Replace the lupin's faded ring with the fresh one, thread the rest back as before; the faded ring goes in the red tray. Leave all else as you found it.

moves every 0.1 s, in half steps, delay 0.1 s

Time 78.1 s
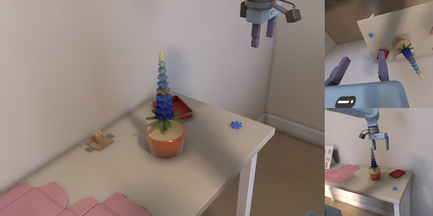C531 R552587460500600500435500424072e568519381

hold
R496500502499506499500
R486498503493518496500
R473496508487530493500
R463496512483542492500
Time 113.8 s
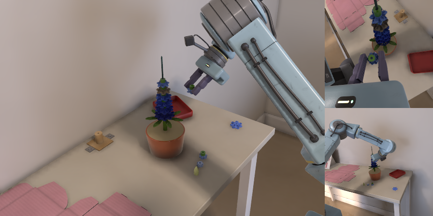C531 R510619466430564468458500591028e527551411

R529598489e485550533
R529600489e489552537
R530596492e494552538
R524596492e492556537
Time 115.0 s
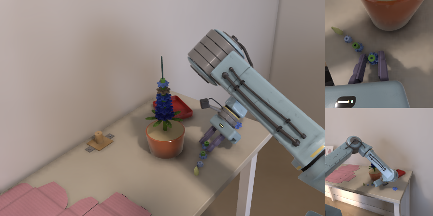C531 R521666463430564468458500591028e523578428

hold
R500502500501500499510
R500502500501500499508
hold
hold
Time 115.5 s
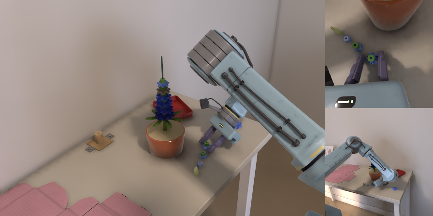C531 R521666463431565468459500591036e522578428

hold
hold
R499478501500500500513
R496454504
R486428506
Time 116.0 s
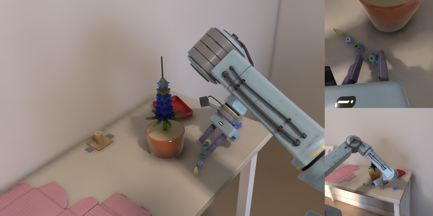C531 R520663463431565468459500591043e523577428

R473410508e499444463
R463402509e495448459
R456408511e495454462
R452410512e498458465
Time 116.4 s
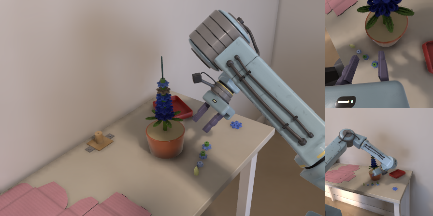C531 R515646465431565468459500591049e523566420

R451408514e499462466
R455410512e499468469
R456416511
R461426509
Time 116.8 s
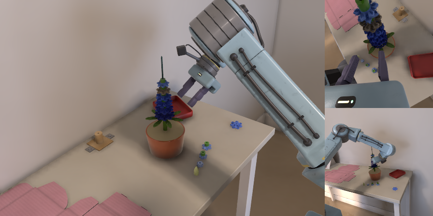C531 R505626468431565468459500591049e522557413

R469442506
R479462505
R487478505
R496490502
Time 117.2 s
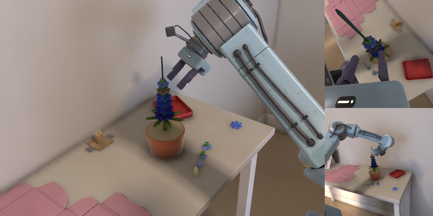C531 R497613470431565468459500591049e523553409

R500496500
hold
hold
R481502490
R464502480
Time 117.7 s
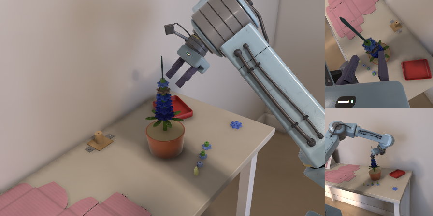C531 R497612470431565468459500591049e523553409

R463500478
R474498484
R487500490
hold
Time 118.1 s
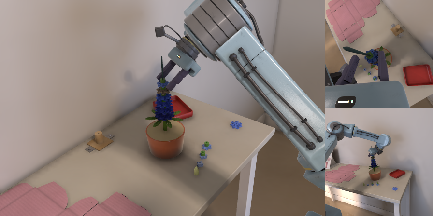C531 R491612466431565468459500591049e519553404

R500500500
hold
R500500500500498500482
hold
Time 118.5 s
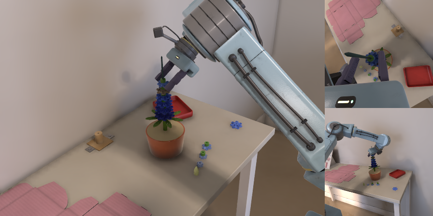C531 R490612465431565468459500591049e519553404

hold
hold
R500500500500500500496
hold
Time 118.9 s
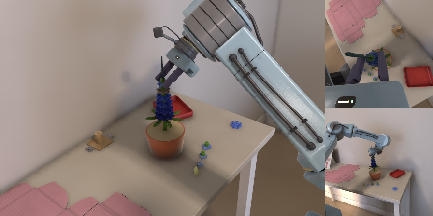C531 R490612465431565468458500591033e519553404

hold
R500476500e500494494
R500450500
R500430500
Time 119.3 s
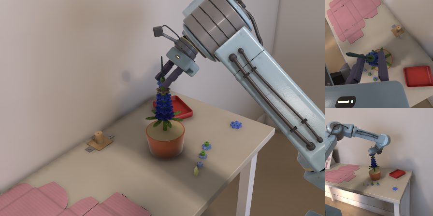C531 R490610465431565468458500591033e519552404

R500424500
R501422499
R504426501
R524450512
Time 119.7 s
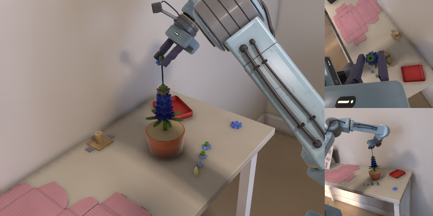C531 R490594465431565468458500591033e524546401

R547478520
R559516526e523502525
R556552523e512514531
R546580516e502522530
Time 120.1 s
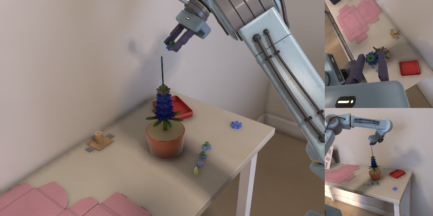C531 R499588469431564468458500591033e530544404

R540592510
R535598506
R535600506
R534600508500502500500
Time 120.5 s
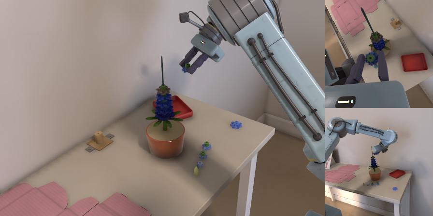C531 R508608472431564468458500591033e530549411

R534598508e491546538
R535598506e492552540
R534598508e498554542
R534598508e502554544
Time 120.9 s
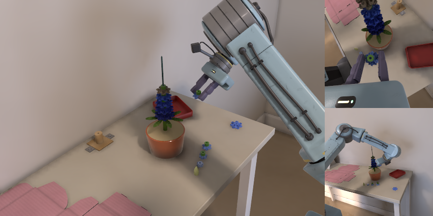C531 R516630473430564468458500591033e529559420

R534598508e502558544
R530596506e502562541
R524590504e502560535
R514576503e499552527
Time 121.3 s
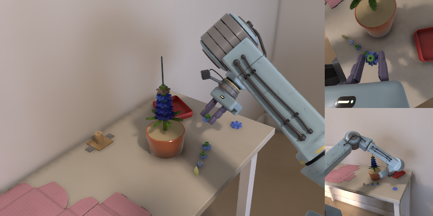C531 R523651475430564468458500591033e529572430

R504558501e496542518
R500540500
R500524500
R500510500
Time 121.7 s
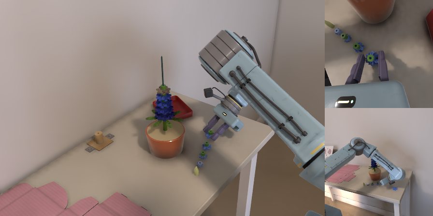C531 R525665475430564468458500591033e529581434

hold
hold
R500500500500500500510
R500500500500500500508
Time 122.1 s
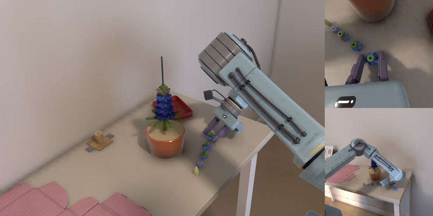C531 R525666475430564468458500591033e529582434

hold
hold
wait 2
R497478503500500500497
R496454504
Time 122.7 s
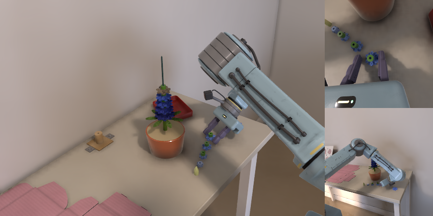C531 R525666475430564468458500591041e529582434

R484428499
R472414492
R457408487e481442454
R452412484e476450450
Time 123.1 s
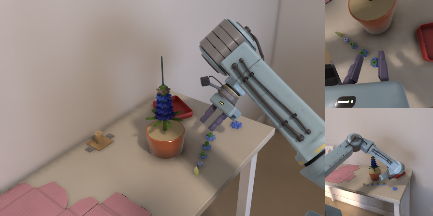C531 R521652474430564468458500591038e529572429

R446412481
R447414483
R446414484
R449420484
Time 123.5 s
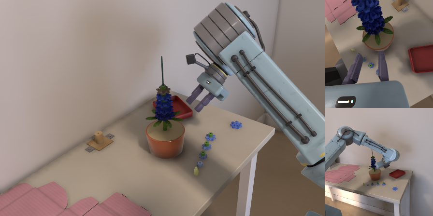C531 R510632471430564468459500591038e525561418

R459432485
R467448488
R476464493e493490482
R484476496e494496489
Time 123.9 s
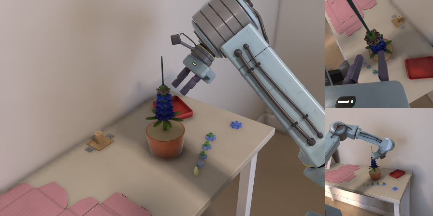C531 R500617468431565468459500591038e523553409

hold
hold
R500500500
hold
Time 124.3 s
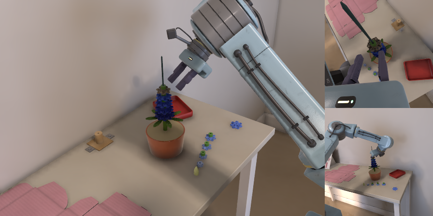C531 R498614467430564468458500591038e522553408

R497500497
R480500489
R466500481
R466502478
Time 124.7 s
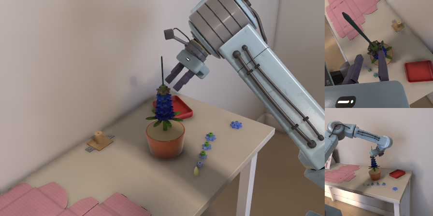C531 R497614466430564468459500591038e521552406

R474500484
R486500492
hold
hold
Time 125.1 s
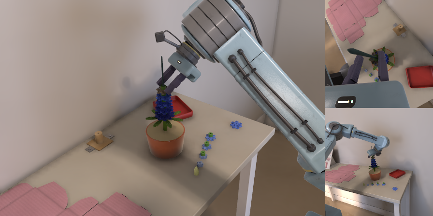C531 R491614463430564468458500591038e518552403

hold
R500500500500500500473
hold
hold
hold
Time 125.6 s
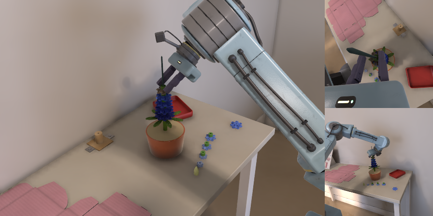C531 R491614463430564468459500591026e518553403

hold
R500500500500500500497
hold
R500500500500500500497
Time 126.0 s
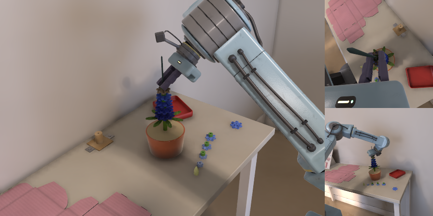C531 R491614463430564468459500591012e518553403

R500500500500500500497
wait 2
R500482500
R500462500
R501446499
R501440499e514478488
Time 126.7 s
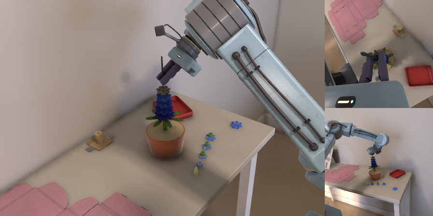C531 R491609463430564468459500591012e520551402

R501432499
R500434500
R501436501
R504444501
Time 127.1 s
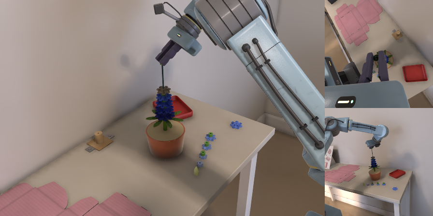C531 R491594463430564468459500591012e523545399

R524460509
R544482520
R553522526
R550560526
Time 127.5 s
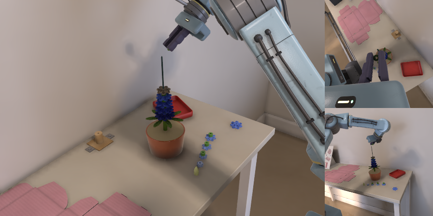C531 R498588466430564468459500591012e529542400

R546584524e499530541
R544592523e494536544
R543596522e497538547
R544596523e501542548
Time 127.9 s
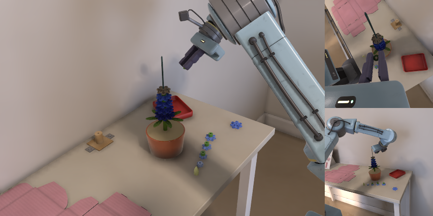C531 R508606471430564468458500591012e530547409

R541594523e502546549
R542596523e504550551
R542594523e507552551
R543594522e510558551
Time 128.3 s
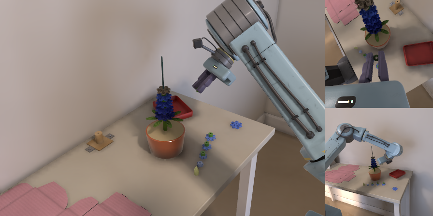C531 R516625476430564468458500591012e531557420

R543594522
R542594523
R539594520
R531590516
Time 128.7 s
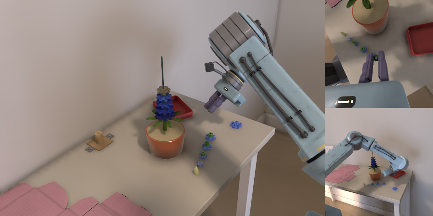C531 R527648481430564468458500591012e534570432

R517576511
R507562504e495548517
R501540501
R500524500
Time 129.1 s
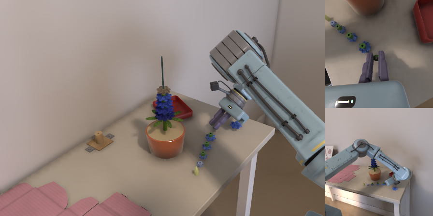C531 R530664483430564468458500591012e536583439

R500510500
hold
hold
R500500500500500500509
hold
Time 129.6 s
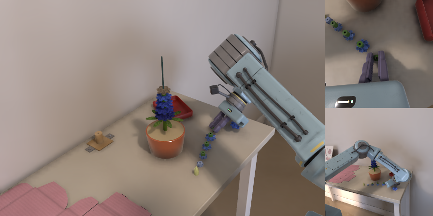C531 R530666483430564468458500591012e535585439

hold
hold
hold
hold
R499476501500500500532
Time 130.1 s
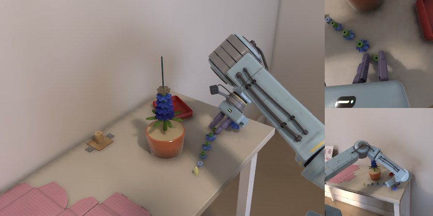C531 R530666483430564468458500591021e535586439

R494450503
R480428498
R464420488
R446416478e468442453
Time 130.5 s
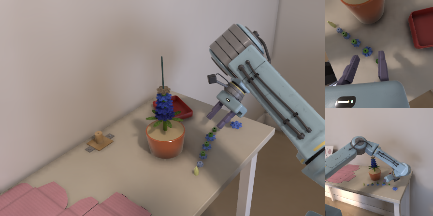C531 R527654482430564468459500591053e535579437

R437418473e462448447
R434422473e465450444
R434422473e471452444
R434422473e475456445
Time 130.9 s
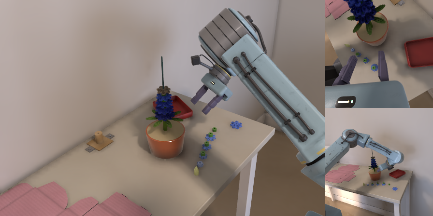C531 R513636477430564468459500591053e528566425

R437424473e478462448
R446434478
R456450483
R470464488
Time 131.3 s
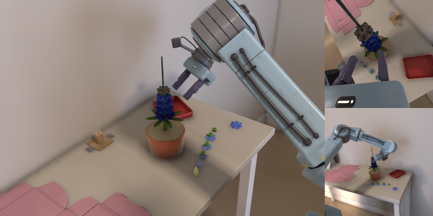C531 R500621472430564468459500591053e523558414

R483478492
R493490499
R497498500
hold
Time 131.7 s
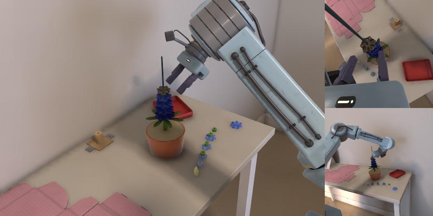C531 R497617470430564468459500591053e522555410

hold
R480500489
R464500480
R463500478
R476500485
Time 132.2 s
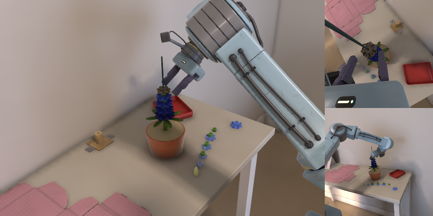C531 R493617468430564468458500591053e520555408

R489500492
hold
hold
R500500500
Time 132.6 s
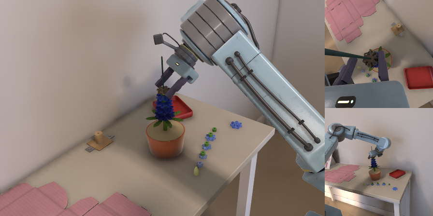C531 R490617466430564468459500591053e518555406

hold
R500500500500500500482
hold
hold
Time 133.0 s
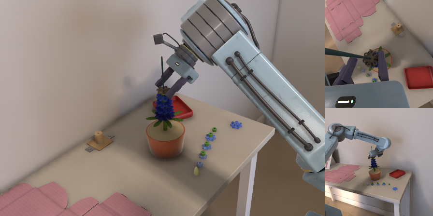C531 R490617466430564468459500591053e518555406

hold
hold
R500500500500500500492
hold
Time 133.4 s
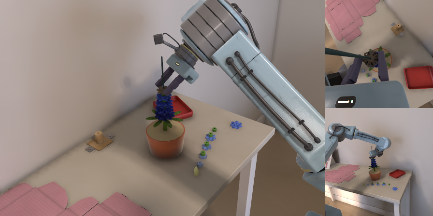C531 R490617466430564468459500591039e518555406

hold
hold
hold
R500480500
R500458500
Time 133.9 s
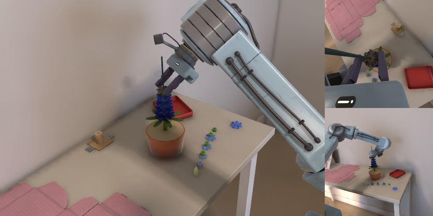C531 R490617466430564468459500591039e518555406

R501440499e511478488
R500432500
R500428500
R500428500
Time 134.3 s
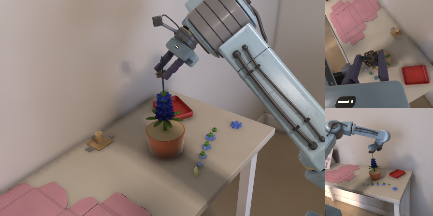C531 R490603466430564468459500591039e521550403

R500430500
R504436501
R526456511
R546478522
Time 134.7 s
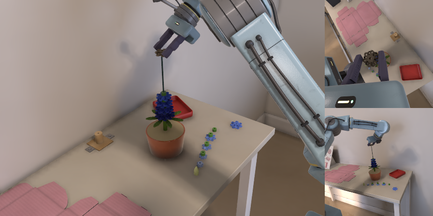C531 R490588466430564468458500591039e526545401

R553510534
R545542543500502500500e511526544
R524568553500504500500e493546551
R504580556500506500500e484560554
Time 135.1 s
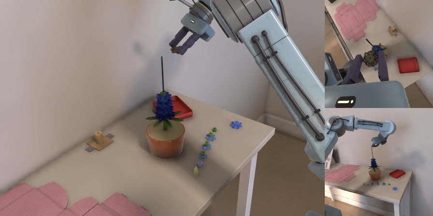C531 R500591473430564469459500591039e531546408

R496586560500506500500
R493586560500506500500
R496584560500508500500
R496586560501508499500
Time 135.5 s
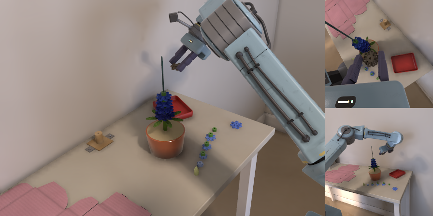C531 R500611488429564471463501593039e528560421

R494586561503506500500
R494584558501506501500
R496586560500508500500e507590548
R494586561500508500500e512596545
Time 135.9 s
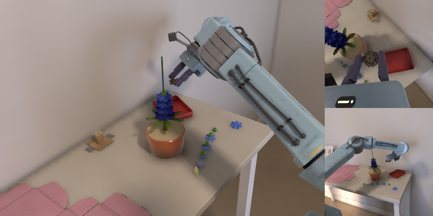C531 R499628499428564475467500594039e529578432

R493584560500508500500
R496580557
R497568547501506501500
R497554538501506501500
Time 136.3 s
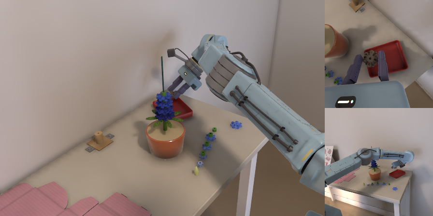C531 R498649513427564478472501596039e535599443

R495534526
R498522517
R499508507500502500500
hold
